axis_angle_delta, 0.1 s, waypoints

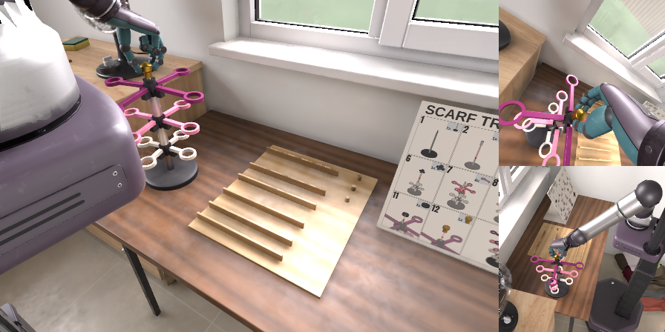R 376 349 325, 0 1 -100, 100 -4 0, 20, tips 15 28 124, 23 62 125, 6 64 125, -10 43 56, -22 42 51. Base. Camera 51 -326 563, 55 57 -61, 70 -71 -3

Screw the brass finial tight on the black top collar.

position: 0.1 -0.1 0.0; rotation: -0.03 -0.01 -1.00 20.4; gripper: 0.6; thumb: 0.0 1.3 -0.4; index: -0.1 -0.5 -0.2; middle: 0.0 -0.6 -0.2; ring: 0.0 -0.1 0.1; little: 0.1 -0.1 0.1
base: 0.0 0.0 0.0
